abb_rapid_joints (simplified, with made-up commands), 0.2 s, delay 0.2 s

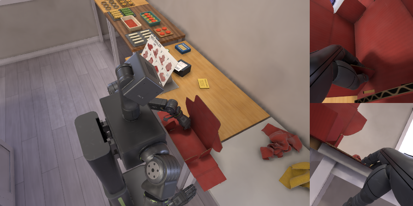R joints -44 37 -28 95 -133 -58 165, 232 -231 786, 78 21 -58, 61 -8 79, 81, tips 12 -10 103, 17 88 105, 3 90 105, -11 90 102, -23 88 86. L joints 10 34 -39 116 -145 59 152, 419 93 844, 25 10 -96, -37 93 0, 0, tips 13 -35 103, 18 -45 106, 4 -44 104, -10 -43 101, -24 -41 92. Torso joints 791. Base. Camera -66 -405 1884, 30 57 -77, 89 -46 1
T_ROB_R: MoveAbsJ [-44.0,36.6,-28.4,95.1,-133.5,-58.3,165.3], v10, fine, tool0;
T_ROB_R: g_MoveTo 80.6;
T_ROB_R: Set_thumb [12.3,-10.1,102.8];
T_ROB_R: Set_index [17.3,88.1,104.6];
T_ROB_R: Set_middle [3.0,89.8,105.0];
T_ROB_R: Set_ring [-10.9,90.4,101.9];
T_ROB_R: Set_little [-23.4,88.1,85.6];
T_ROB_L: MoveAbsJ [9.7,34.4,-38.6,115.8,-145.0,59.5,152.3], v10, fine, tool0;
T_ROB_L: g_MoveTo 0.0;
T_ROB_L: Set_thumb [12.6,-35.4,103.0];
T_ROB_L: Set_index [17.5,-44.8,105.8];
T_ROB_L: Set_middle [3.6,-43.9,104.0];
T_ROB_L: Set_ring [-9.7,-43.3,100.9];
T_ROB_L: Set_little [-23.7,-41.3,91.5];
Set_torso [791.4];
Set_base [0.0,0.0,0.0];

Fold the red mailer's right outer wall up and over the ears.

T_ROB_R: MoveAbsJ [-35.1,37.9,-34.0,89.3,-129.8,-58.3,165.5], v200, fine, tool0;
T_ROB_R: Set_thumb [12.4,-10.2,102.8];
T_ROB_R: Set_index [17.8,89.6,103.8];
T_ROB_R: Set_middle [3.0,88.9,105.1];
T_ROB_R: Set_ring [-10.8,90.5,101.9];
T_ROB_R: Set_little [-24.2,87.7,85.6];
T_ROB_L: MoveAbsJ [9.5,34.2,-39.0,114.7,-144.5,58.9,151.8], v30, fine, tool0;
T_ROB_L: Set_thumb [18.4,-70.4,80.0];
T_ROB_L: Set_index [15.6,-21.6,92.8];
T_ROB_L: Set_middle [3.8,-35.2,99.8];
T_ROB_L: Set_ring [-9.5,-41.2,100.1];
T_ROB_L: Set_little [-23.6,-39.9,90.1];
Set_torso [790.3];
